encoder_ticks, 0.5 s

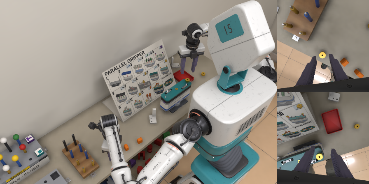R joints 110 38 -96 109 -73 90 94, 410 -138 1021, 0 1 -100, -40 -92 -1, 51. L joints 122 107 -118 127 84 -97 63, 275 450 913, 0 -1 -100, 66 -75 1, 41. Torso joints 360. Base. Camera -320 747 2070, 54 -40 -74, -60 -80 0
3301,2479,951,3289,1221,3074,3116,51,3434,3270,701,3494,3007,945,2765,41,360,0,0,2048

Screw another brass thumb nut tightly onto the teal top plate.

3213,2487,955,3039,1137,3095,2284,51,3428,3274,669,3493,2983,975,2856,41,359,0,0,2048
